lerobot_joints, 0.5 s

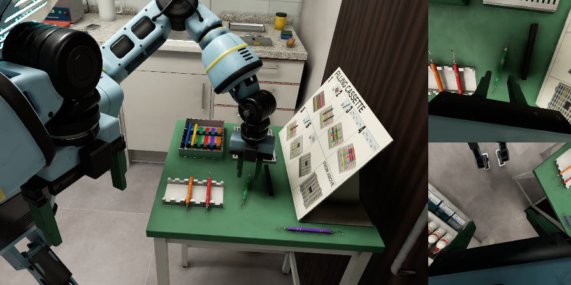R joints 143 11 -75 99 -62 105 -85, 365 9 294, 0 0 -100, 0 100 0, 110. L joints 2 134 -7 108 -53 48 118, 432 470 56, 0 1 -100, 96 28 0, 36. Torso joints 391. Base. Camera 660 -203 629, -37 74 -56, 88 48 5
{"right_j1.pos": 143.2, "right_j2.pos": 10.8, "right_j3.pos": -74.6, "right_j4.pos": 98.6, "right_j5.pos": -61.6, "right_j6.pos": 104.6, "right_j7.pos": -85.1, "right_grip.pos": 100, "left_j1.pos": 2.5, "left_j2.pos": 134.4, "left_j3.pos": -6.6, "left_j4.pos": 108.0, "left_j5.pos": -53.5, "left_j6.pos": 47.9, "left_j7.pos": 118.2, "left_grip.pos": 32, "t1.pos": 391.3, "forward.pos": 0.0, "left.pos": 0.0, "turn_left.pos": 0.0}

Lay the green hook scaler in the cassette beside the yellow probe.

{"right_j1.pos": 143.2, "right_j2.pos": 10.8, "right_j3.pos": -74.6, "right_j4.pos": 98.5, "right_j5.pos": -61.6, "right_j6.pos": 104.6, "right_j7.pos": -85.1, "right_grip.pos": 100, "left_j1.pos": 0.2, "left_j2.pos": 134.0, "left_j3.pos": -6.1, "left_j4.pos": 107.7, "left_j5.pos": -54.5, "left_j6.pos": 46.0, "left_j7.pos": 117.7, "left_grip.pos": 16, "t1.pos": 391.3, "forward.pos": -0.1, "left.pos": -0.1, "turn_left.pos": 0.0}
